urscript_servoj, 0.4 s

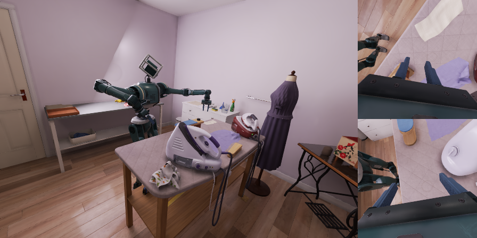R joints 37 113 -46 113 -38 64 -77, 333 -391 1123, 21 57 -80, 94 -35 0, 110. L joints 81 50 -69 67 79 -100 -67, 555 396 1071, 1 0 -100, 99 15 1, 40. Torso joints 478. Base. Camera 1001 -1265 1536, -40 85 -34, 89 45 8
servoj([0.6476, 1.9806, -0.8010, 1.9749, -0.6610, 1.1184, -1.3379]) # right
rq_move(1) # right
servoj([1.4124, 0.8736, -1.2011, 1.1738, 1.3780, -1.7448, -1.1613]) # left
rq_move(163) # left
set_torso([0.478])
set_base([0.000, 0.000, 0.0000])

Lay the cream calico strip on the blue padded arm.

servoj([0.6472, 1.9800, -0.8003, 1.9753, -0.6615, 1.1186, -1.3368]) # right
servoj([1.4118, 0.8787, -1.1804, 1.0706, 1.3498, -1.7420, -0.9657]) # left
